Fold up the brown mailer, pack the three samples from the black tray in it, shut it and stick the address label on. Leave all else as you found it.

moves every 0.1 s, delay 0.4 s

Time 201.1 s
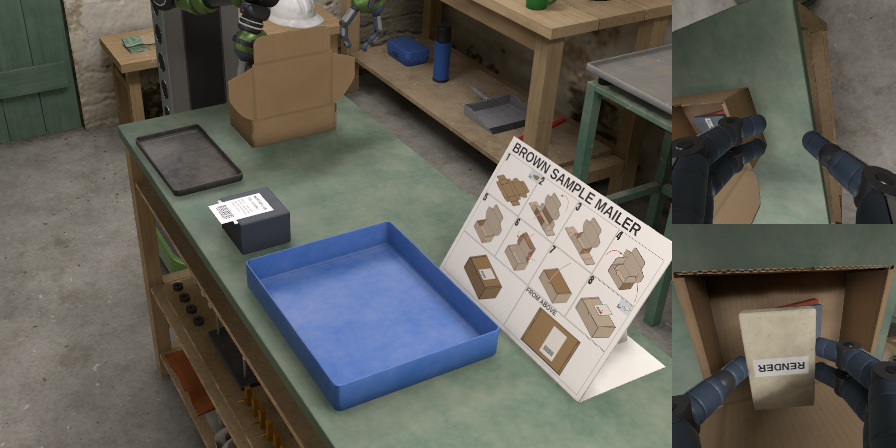C533 R458722762525597508582475551050t500464645i512531646m488531646e393678819 L513713808474594478594530515030t500524646i512477646m488477647e466686886

hold
hold
hold
hold
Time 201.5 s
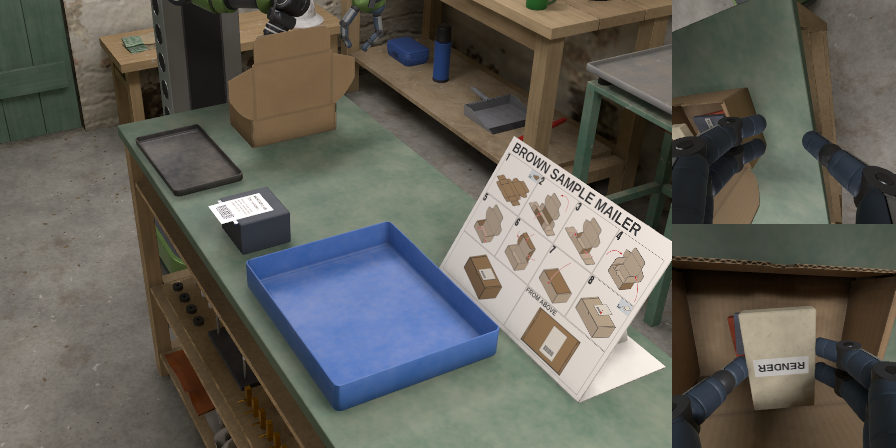C533 R465728764513599508581485557050t500464645i512531646m488531646e400675818 L513713808473594478594530515030t500524646i512477646m488477647e466686886

hold
R498499501
hold
hold
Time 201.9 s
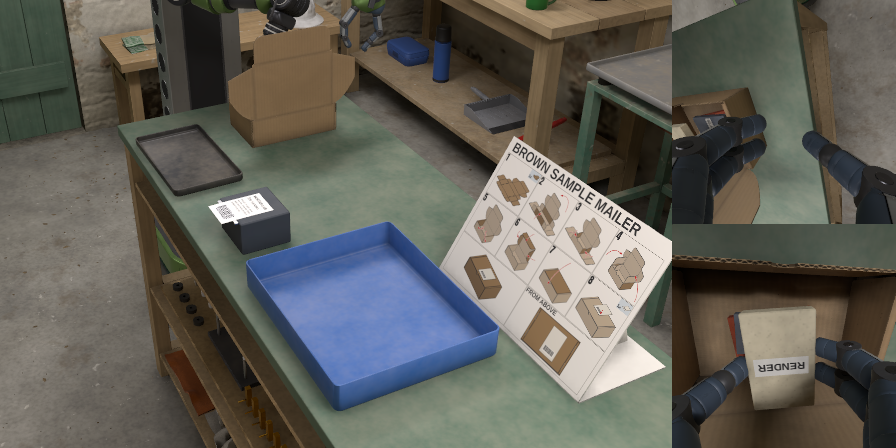C533 R465728764514599507581484557050t500464645i512531646m488531646e400675818 L513713808473594478594530515030t500524646i512477646m488477647e466686886

hold
R499510500499500503500
R499520501497500506500
R500529501496500508500
R500531501496500507500
R499527501
R499521501499500502500
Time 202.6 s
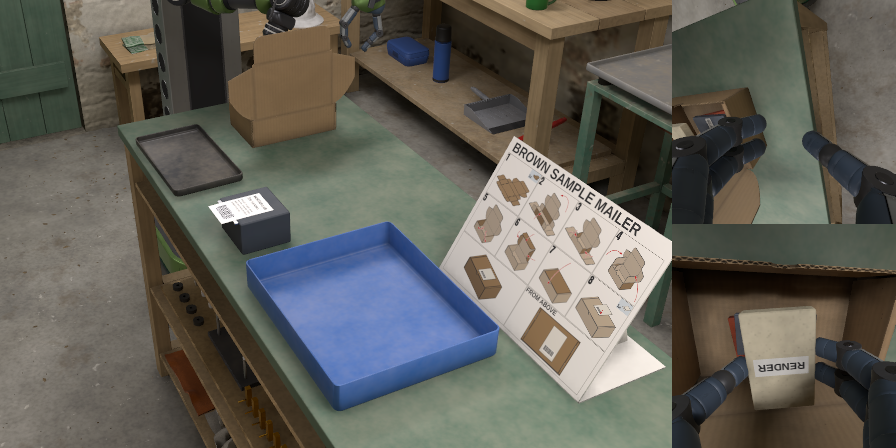C533 R465729764513599507581485557050t500464645i512531646m488531646e400675818 L513713808473594478594530515030t500524646i512477646m488477647e466686886

R499512501
hold
hold
hold
